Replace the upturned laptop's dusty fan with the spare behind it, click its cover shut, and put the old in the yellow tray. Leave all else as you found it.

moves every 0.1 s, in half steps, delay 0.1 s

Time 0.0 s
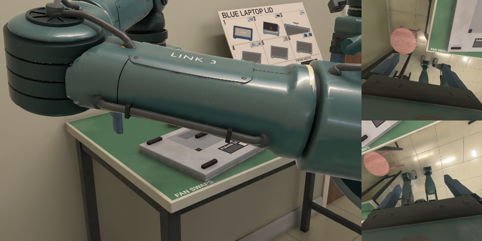C521 R583554433500600500585500552110e651510462 L486563414500600500586500552110e472518341

hold
B503498502
B511494507
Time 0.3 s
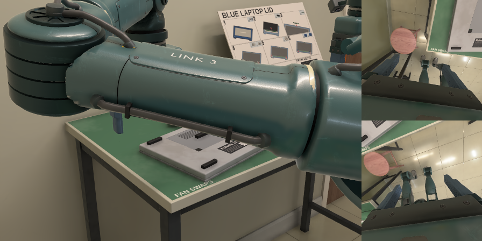C521 R583554433500600500585500552110e651510462 L486563414500600500586500552110e472518341

B523487514
B534481520
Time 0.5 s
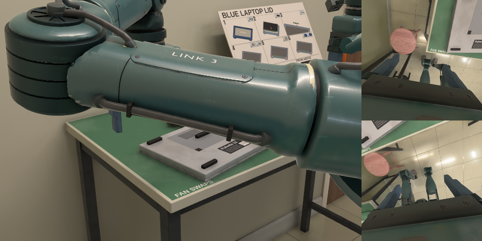C521 R582554436500600500585500553110e650510465 L485563415500600500585500553110e472518342

B543477525
B549474529
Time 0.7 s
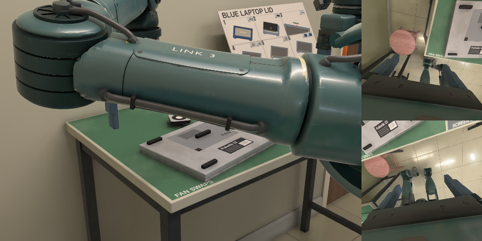C521 R579554445500600500583500556110e646510474 L483563421500600500583500556110e472518347

B553471532
B555470533
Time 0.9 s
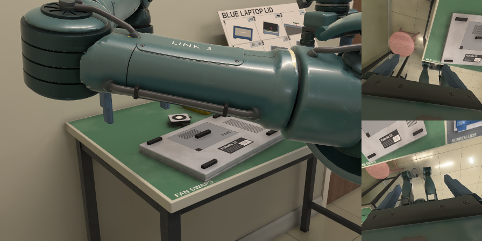C521 R574554456500600500580500560110e640510488 L479563428500600500580500560110e471518353

B555471532
B552473531
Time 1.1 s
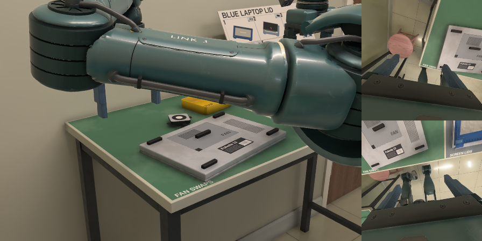C521 R568554469500600500577500564110e632510504 L474563436500600500577500564110e471518360

B545476527
B537480522
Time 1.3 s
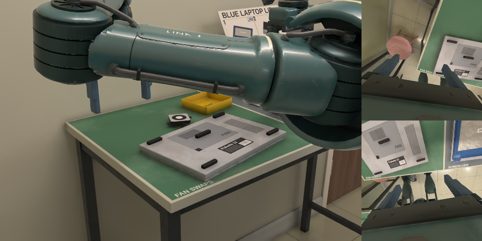C521 R561554480500600500574500567110e623510518 L469563443500600500574500567110e469518367

B527485517
B516491510
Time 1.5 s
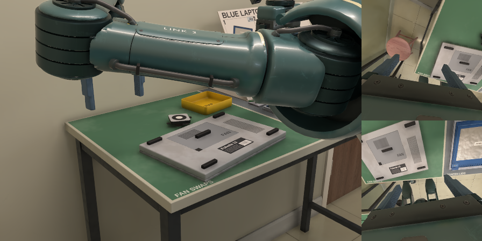C521 R556554488500600500571500570110e615510532 L465563448500600500572500570110e468518374

B506496504
hold
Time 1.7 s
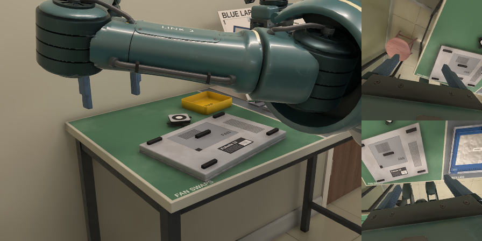C521 R555554490500600500571500571110e613510534 L464563449500600500571500570110e468518375

hold
hold
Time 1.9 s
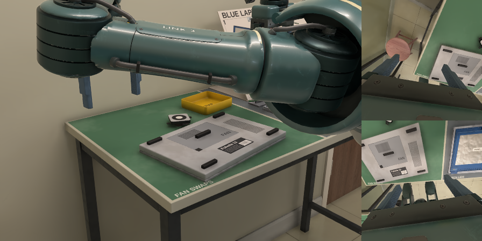C521 R555554489500600500571500571110e613510534 L465563448500600500571500570110e468518375

hold
hold
R499504501499500501460 L503502503500500500460
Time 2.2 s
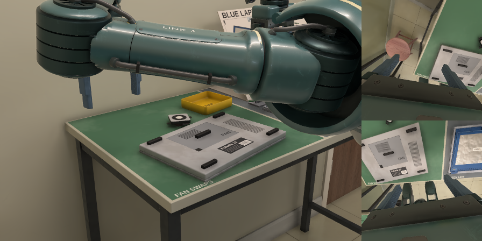C521 R555554489500600500571500571110e613510534 L465563448500600500571500570110e468518374

R487520504494500506460 L516508510500500500460
R476540510490500510460 L533518521500500500460
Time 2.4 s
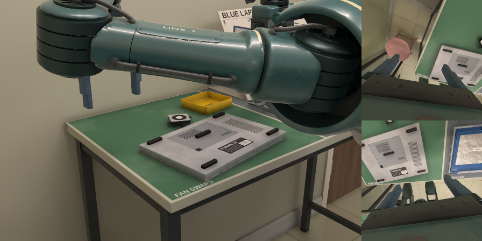C521 R555554489500600500571500571108e614510534 L465563449500600500571500570109e468518375

R460564517483500517460 L552528535500500500462
R448582521477500523460 L567536547
